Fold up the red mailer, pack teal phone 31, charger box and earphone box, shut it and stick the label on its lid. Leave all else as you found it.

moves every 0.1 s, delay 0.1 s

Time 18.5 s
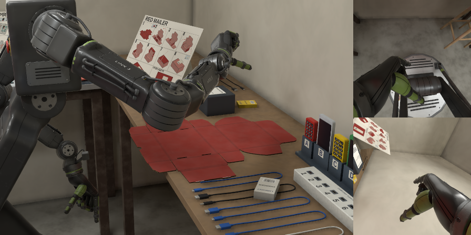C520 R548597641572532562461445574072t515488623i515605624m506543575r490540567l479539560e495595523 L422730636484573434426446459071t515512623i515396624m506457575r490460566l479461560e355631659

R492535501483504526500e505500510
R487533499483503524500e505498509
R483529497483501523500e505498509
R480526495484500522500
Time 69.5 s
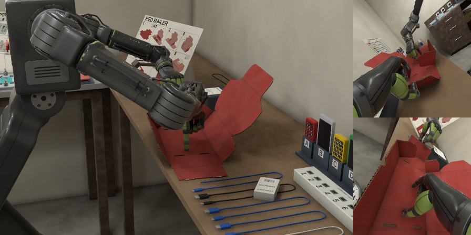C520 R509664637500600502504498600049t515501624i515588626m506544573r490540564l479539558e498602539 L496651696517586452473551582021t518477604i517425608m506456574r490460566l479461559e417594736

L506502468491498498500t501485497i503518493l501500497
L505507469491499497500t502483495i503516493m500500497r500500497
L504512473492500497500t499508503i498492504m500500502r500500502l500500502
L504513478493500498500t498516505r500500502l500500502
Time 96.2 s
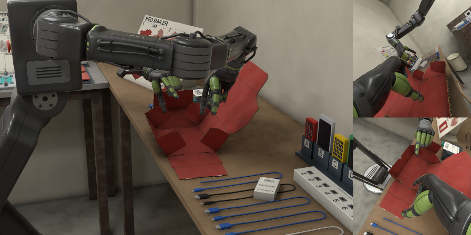C520 R523629609478589461471533590057t515498625i515596626m506543574r490540566l479539560e508574541 L496638655535574443462567563062t515507624i516402626m506457580r490459566l478461559e406606732

Lt500503499m502454521
Lm502473503
Lt500501500m501489499
Li500497499
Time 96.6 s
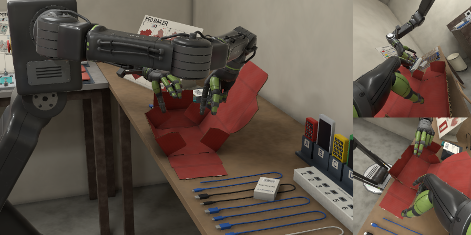C520 R523629609478589461471533590057t515498625i515596626m506543574r490540566l479539560e508574541 L496638655535574443462567564096t515512623i524397625m506402626r490459566l478461559e406606732

Lm500496500
Ri500501499
Rt517508501i501507498m500500506r500500501
Rt546535495i504522492m498511532r500500517l500499504
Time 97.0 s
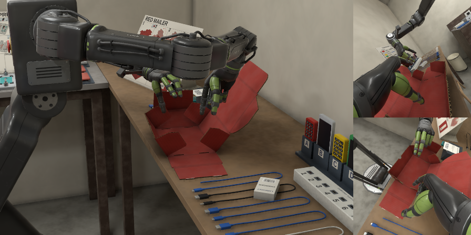C520 R523629609478589461471533590057t515498625i515596626m506543574r490540566l479539560e508574541 L496638655535574443462567563096t515513623i524396625m507394625r490459566l478461559e406606732

Rt556562478i508538480m497553550r497527548l496507529
Rt536579459i509536476m498597528r492579546l487540544
Rt498573455i507523482m500596493r493598514l478575524
Rt483546470i504509492r496575483l484574496
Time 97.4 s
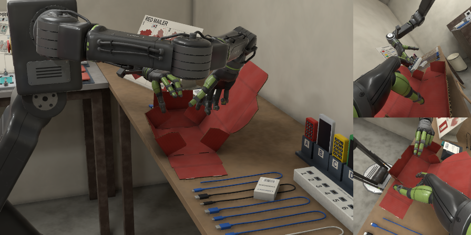C520 R523629609478589461471533590042t576556605i522632608m503595627r486568616l475547591e508574541 L496638655535574443462567563096t515513623i524395625m507394625r490459566l478461559e406606732

Rt490518487i502504496m501515489r500524487l494534490
Rt497504497i500494505m501496503r501504497l500509493
Rt501499501i498472514m500477513r501489507l501498501
Rt501497503i497450510m500455512r502470510l504486506
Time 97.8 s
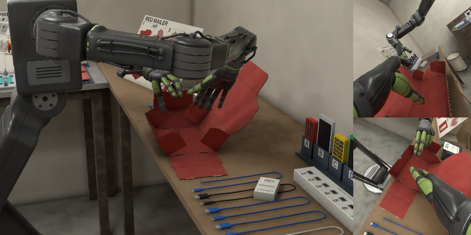C520 R523629609478589461471533590029t563600575i526640600m504648607r483637605l458614593e508574541 L496638655535574443462567563096t515513623i524395625m507394625r490459566l478461559e406606732

Rt501497504i498453500m500447501r503451505l507467506
Rt501497502i499469492m500459493r503455495l507463500
Rt501498501r502475493l505472494
hold
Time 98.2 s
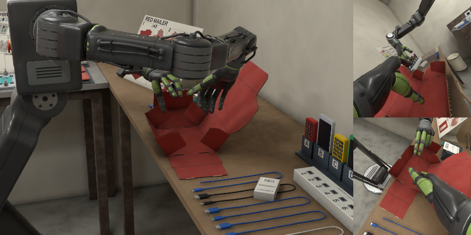C520 R523629609478589461471533590000t564597579i523585607m504590614r486588611l466583598e508574541 L496638655535574443462567563096t515513623i524395625m507394625r490459566l478461559e406606732

Rr500497498l501495497
Rl501498497 L499498499500499500500t500494502i500506501m500506500
L499493497501495502500t500488501i500512500m500512500
Rl500499499 L499488495502492503500t500489501i500510500m500512500
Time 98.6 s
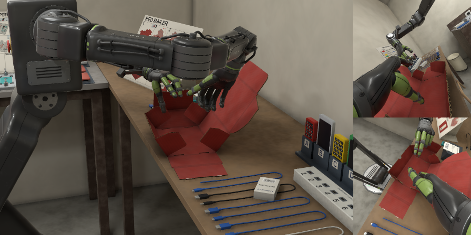C520 R523629609478589461471533590000t564596579i523581605m504584612r487579606l468569592e508574541 L496638655535574443461567563096t515511623i524397625m507395625r490459566l478461559e406606732

L498486495503490504500t500489500i500506499m500512500
L496489495502490504500t500489500i500509499m500512500
L496491495502491503500t500488500i500511500m500512500
L496494494501493502500t500489500i500511500m500512500
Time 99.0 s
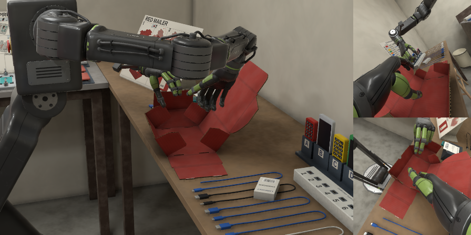C520 R523629609478589461471533590000t564596579i523581605m504584612r487579606l468568591e508574541 L495634653538578450449563559070t515496625i524410626m507411625r490459566l478461559e408597737

L497495495501494502500t500490500i500512500m500512500
L495497495501493503500t500490500i500512500m500512500e525460506
L494497495502491504500t500491500i500506500m500505500e525462503
L492500495503490504500t500492500i500505500m500504500e522472499
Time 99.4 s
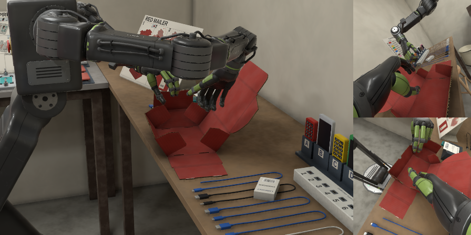C520 R523629609478589461471533590000t564596579i523581605m504584612r487579606l468568591e508574541 L494632652540580454442560555045t515484625i524424626m506425625r490459566l478461559e416582740

L491502495503490504500t501491498i500507499m500506498r500500499e519481497
L491503495503490504500t500498500i500503500m500502500r500501500
L491504495503490505500t501487496i499507498m500507498r500500499l500499499
L490505495503490505500t499502501i500498500m500498501r500500501l500500501
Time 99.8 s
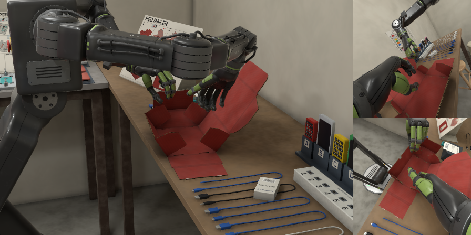C520 R523629609478589461471533590000t564596579i523581605m504584612r487579606l468568591e508573541 L491633650541584464430554546025t516473624i524433625m506433624r490459565l478461559e423573740

L490506495502490504500r500500501e509510495
L489508495502490504500
L489508496502489504500
L489508497502489504500
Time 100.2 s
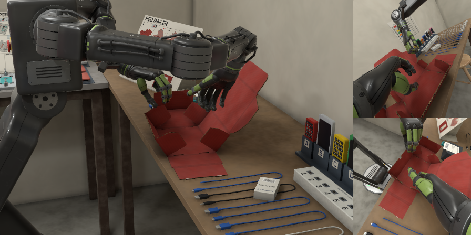C520 R523629609478589461471533590000t564596579i523581605m504584612r487579606l468568591e508573541 L487636649540588473420548536027t515474624i523432625m507431625r490460566l478461560e428576738

L489509498503490504500
L489509499503490504500
L489509499502490504500
L490509500502490504500
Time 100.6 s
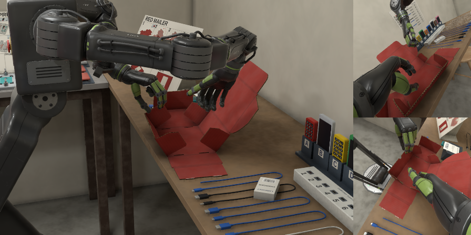C520 R523629609478589461471533590000t564596579i523581605m504584612r487579606l468568591e508573541 L483640648538590482413542526028t515475625i524432625m506431625r490460566l478461560e433581735

L490509501502489504500
L491508502502489504500e511514489
L492508504502490504500e509511490
L492508505503490504500e508512491
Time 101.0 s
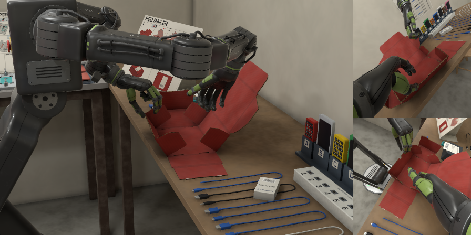C520 R523629609478589461471533590000t564596579i523581605m504584612r487579606l468568591e508573541 L479644649535593490408536513028t515475625i524432625m506431625r490460566l478461560e437588730

L493507506503490504500e506512491
L494505506502489504500e506510492
L496504507502489504500t500498500m500501500
L501508507502492503500t501495499i500501500l501500499
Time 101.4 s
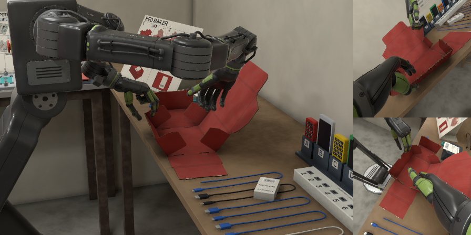C520 R523629609478589461471533590000t564596579i523581605m504584612r487579606l468568591e508573541 L475648652529596499404529497028t515475625i524432625m506431625r490460566l478461560e440593727

L506514504t501487497i500504499m500505498r500500498l501499498
L507513502t500498500i500504500m500504500r499500500l501500500
L505508501t500496499i500502500m500503499r499500500
L503505500t501487496i499506499m499506498r500500498l500500498
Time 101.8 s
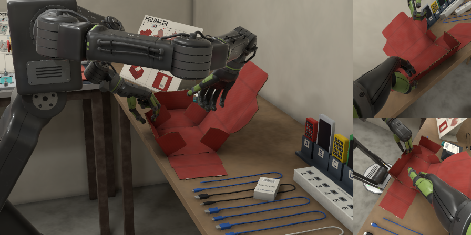C520 R523629609478589461471533590000t564596579i523581605m504584612r487579606l468568591e508573541 L477653654527596502404527491016t515466623i524435625m506435624r490460565l479461559e440596726

L502503500t500499500i500501500m500501500r501500500l500499500
L501502500t501492498i499505499m500505499r500500499l500500499
L501501500t502481492i499511496m500511496r500499498l500499498
R502505500500498503500 L500501500t503477490i498513496m499512495r500500497
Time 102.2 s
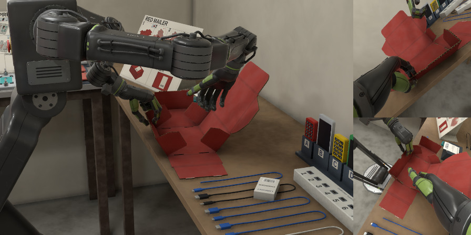C520 R523629609478589461471533590000t564596579i523581605m504584612r487579606l468568591e508573541 L478655655527596502404527491008t516462622i523438624m506439624r490460565l479461559e440596725

R507514500501494509500 Lt504472483i498516493m499514493r500500497l501499497
R510520500501492513500 Lr500500497
R511522501501492513500 Lt504472483i498518493m499515493l500499498
R507520501501494510500 Lm499516493r500500497l500500498
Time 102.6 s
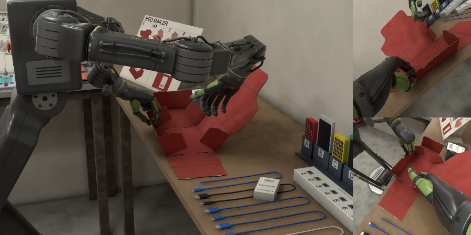C520 R526634608471587460462528588000t564596579i523581605m504584612r487579606l468568591e509578548 L479655655527596502404527491000t516455620i523442623m506443622r490460561l479460555e440596725

R502517500e501508519 Lr500499497l500500498
R497513499500499498500 L503500500500500504500i496518492m499515492l500499498
R492508498501500493500 L510500501500500511500e511482502
R488505496502500491500 L516499502499500517500t502471483r500499498l500499498
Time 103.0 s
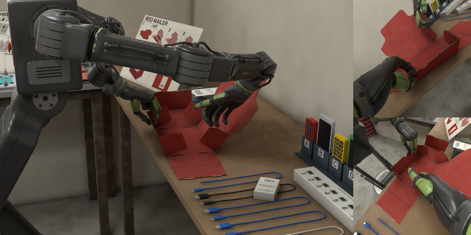C520 R527642609466584459455524586000t564596579i523581605m504584612r487579606l468568591e509582555 L479655655526597502404526491000t518455621i525443624m508444623r490459558l478459553e440595726

R488503496502500491500 L519499504499500519500
R488503497502500491500 L514500503499500514500
R487503497502500490500 L507500502499500506500
R486504497502500490500
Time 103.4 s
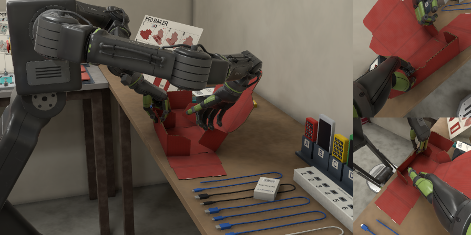C520 R524644608476589460457527586000t564596579i523581605m504584612r487578606l468568591e507581545 L485654656505600501401505491000t517455620i524443624m505444623r490458556l478458551e445586726

R486505497502500490500
R487505497502500491500 L499501500
R488506497502500491500
R488506498502500490500
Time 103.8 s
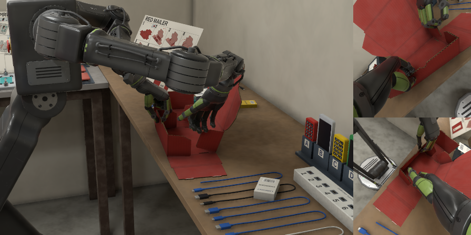C520 R518647607492593464462531587000t564596579i523581605m504584612r487578606l468568591e506581537 L485654656503600500400503491000t516455620i524443624m505444623r490458556l478458551e445586726

R488507498502500490500 L499501500500500501500
R491505498501500493500
hold
hold
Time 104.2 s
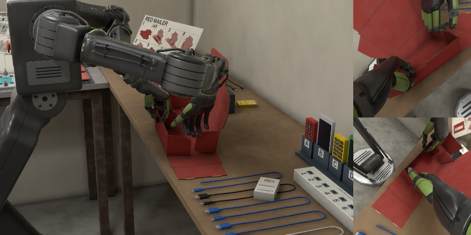C520 R515649606504594466466533588000t564596579i523581605m504584612r487578606l468568591e504581531 L485654656502600500400502491000t516455620i524443624m505444623r490458556l478458551e445586726

hold
R497501499500501502500
R494502498499501503500
R492504497499501503500r500501500e500500500
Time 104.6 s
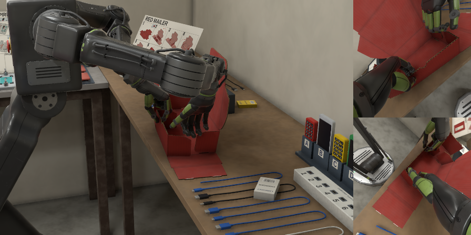C520 R514650606504594466467533588000t564596579i523581605m504584612r487578606l468568591e504581531 L485654656502600500400502491000t516455620i524443624m505444623r490458556l478458551e445586726

R492504498499500503500e500500500
Re500500500 Lt503472483i496518491r499499500
R498501499
R498503499500500498500m501501500
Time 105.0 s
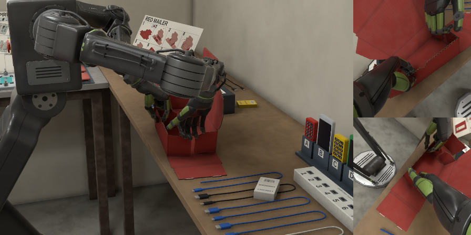C520 R512651605500594466466532588000t564596579i523580605m504584611r487579606l468568591e503581531 L485654656502600500400502491000t516455620i524443624m505444623r490458556l478458551e445585726

R497505499501500495500
R497506499500500493500m501501500
R497508498500500493500
Ri500503502m500502500
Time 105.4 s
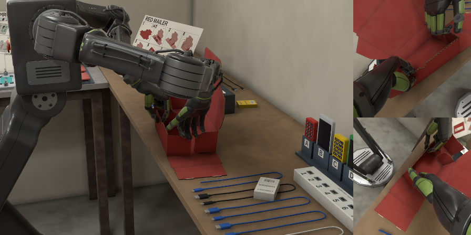C520 R511651606505595468469532589000t564596579i523579604m505583611r487579606l468568591e503581529 L485654656502600500400502491000t516455620i523443624m505444623r490457556l478458551e445585726

hold
R498508497497499499500i500504503
Rr500500501
Ri500504504m500502500 Lt503473484i497519491
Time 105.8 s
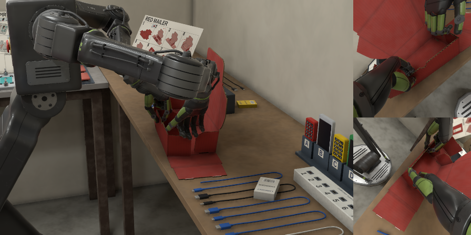C520 R511651606509595470469531590000t564596579i523578603m505583611r487579606l468568591e502581528 L485654656502600500400502491000t516455620i523443624m505444623r490457556l478458551e445585726

R499506497496500500500i500505504
R502500498495501503500m500502500
R506492499495501506500i501505503m500502500
R512487501495501510500m500500501 Lt501471483i490519490
